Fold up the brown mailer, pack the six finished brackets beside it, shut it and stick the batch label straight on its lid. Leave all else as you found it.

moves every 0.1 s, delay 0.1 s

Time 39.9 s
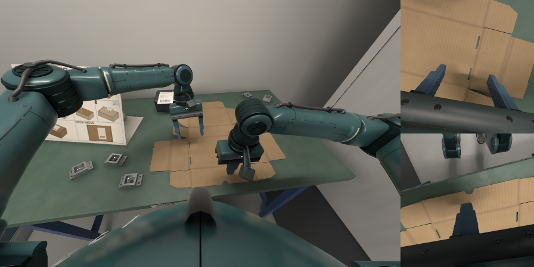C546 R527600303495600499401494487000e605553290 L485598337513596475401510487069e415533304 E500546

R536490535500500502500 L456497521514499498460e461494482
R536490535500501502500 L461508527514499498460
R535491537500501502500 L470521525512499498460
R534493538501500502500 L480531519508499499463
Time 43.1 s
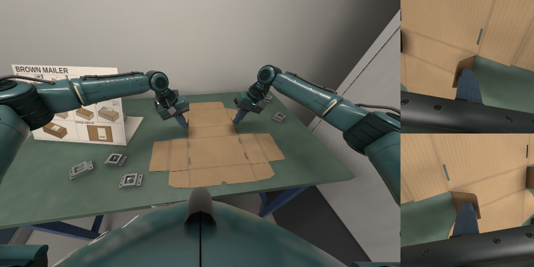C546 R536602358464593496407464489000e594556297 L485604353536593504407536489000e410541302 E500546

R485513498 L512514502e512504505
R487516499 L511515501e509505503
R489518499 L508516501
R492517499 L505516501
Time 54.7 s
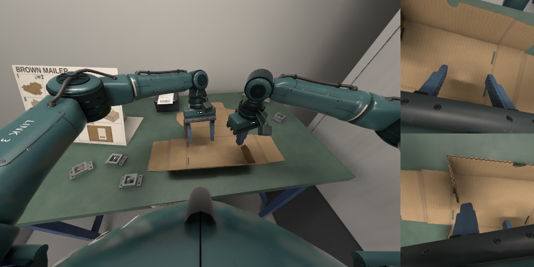C546 R535593325500600500412500453000e602544293 L497598329510592462401505488062e430537308 E500546

R499487504501482500540 L463473480511499498460
R498497501501482500540 L465477475512499498460e445476478
R497501500500483500540 L470486467512499498460
R497502500500483500540 L475495459512499499465
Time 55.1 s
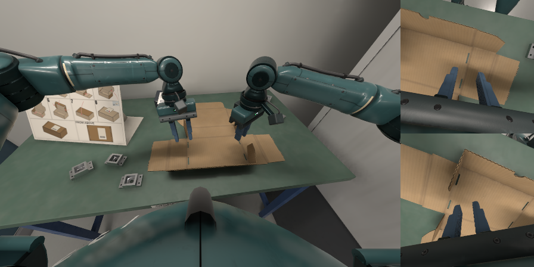C546 R534589326500600500428500431030e601543294 L482588318513597480401511487026e406527299 E500546

R496502500500482499534 L479502455511499499500
R497502500500482500500 L483506455511500498500
R497502501500482500500 L487514458510500498500
R498502501501483500500 L493524465509499499500
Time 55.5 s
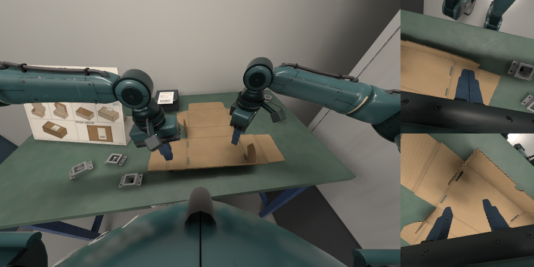C546 R533590326500600500450500414064e600543295 L475591299516599497402516489000e392526289 E500546

R498503500501483500500 L502535481506499500500e503510505
R498503500500482500500 L510541496
R498503501500482500500 L512538503
R497505501500483500500 L509530504
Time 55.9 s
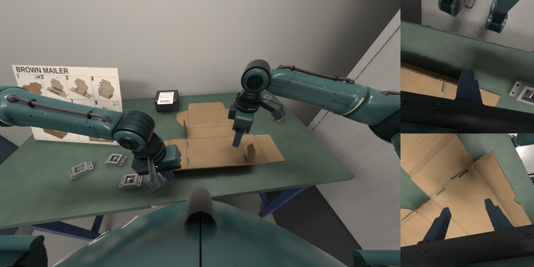C546 R532592326500600500475500403064e599544295 L477607294516599502402516489000e396533293 E500546

R496512500500483500500 L505516502
R497521500500483500500e498506501
R498529500500484500500
R499534500501485500500
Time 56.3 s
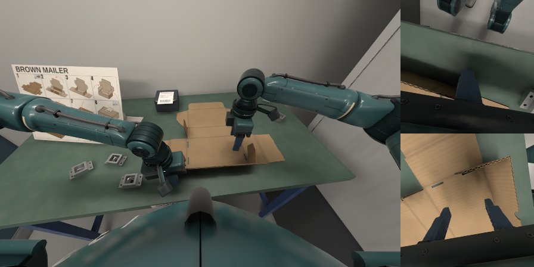C546 R531602327500600500503500400064e599547296 L479611295516599502402517489000e397535295 E500546

R500536500500490500500
R500534500500495500500
R500527500
R500520500
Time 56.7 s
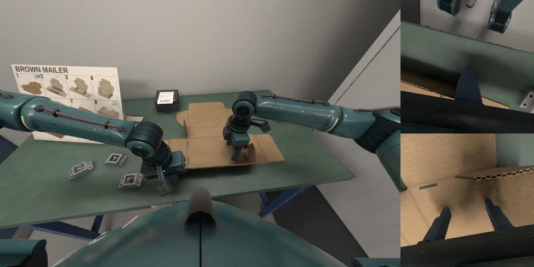C546 R531613327500600500511500401064e598553295 L479611295516599502402517489000e397535295 E500546

R500514500
R501514500500500500500
hold
hold
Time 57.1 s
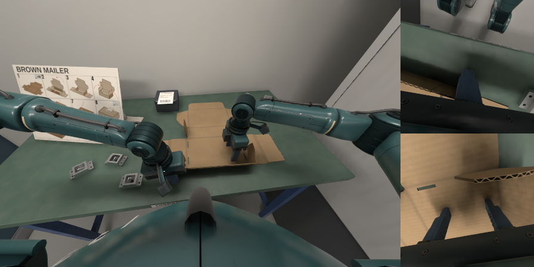C546 R531614327500600500511500401064e598554296 L479611295516599502402517489000e397535295 E500546

hold
hold
L501500502
L501500503
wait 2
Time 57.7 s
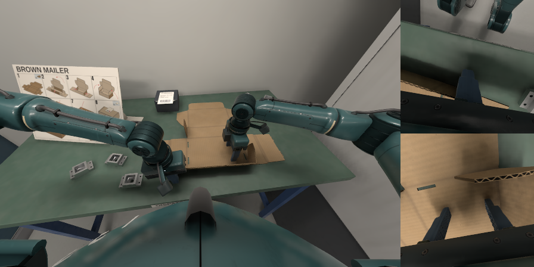C546 R531614327500600500511500401064e598554296 L479611296516599502402517489000e398535295 E500546

hold
L494501511500501496500
L488501522500502492500
L490500527500501490500e476503481
L497500529501501490500e487503488
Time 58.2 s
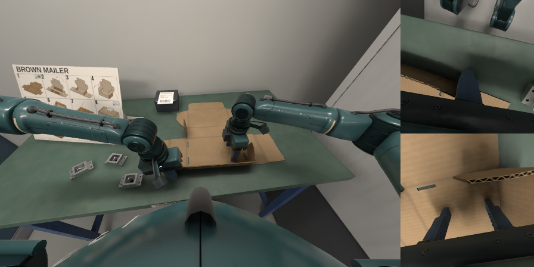C546 R531614327500600500511500401064e598554296 L476611301524597502403524491000e390537290 E500546

L504501529501500490500
L510501528501500489500
L516500524501500489500
L522500520501500489500
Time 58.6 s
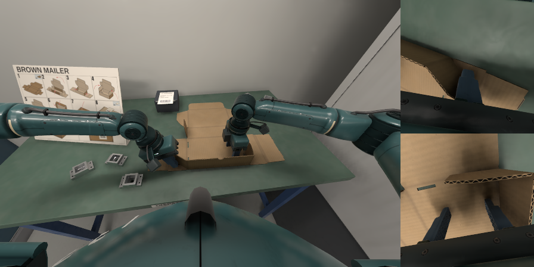C546 R531614327500600500511500401064e598554296 L478611313539592504409540492000e388540288 E500546

L526501515501500490500
L527501511501500491500
L528501503500500494500
L527501496e516500513
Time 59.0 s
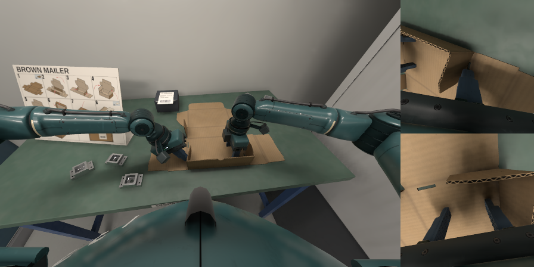C546 R531614327500600500511500401064e598554296 L489611318552585505415552492000e393545292 E500546

L525501488
L521501484
L512501489
L502499498500500501500
